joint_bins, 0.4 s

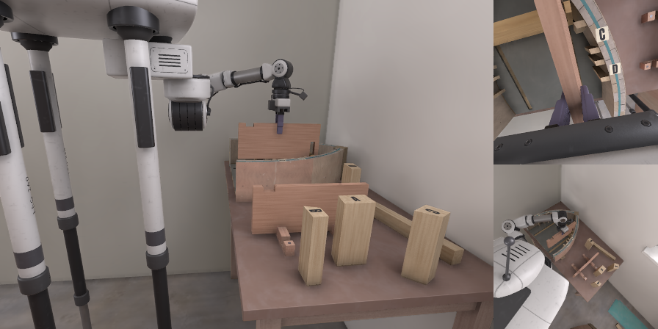R joints -78 102 71 125 70 99 -35, 598 85 244, -1 0 -100, -26 -97 0, 18. Torso joints 601. Base. Camera 110 -807 386, 36 89 -27, 93 -37 2

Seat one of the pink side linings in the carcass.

127 121 142 135 142 119 126 0 128 128 128 128
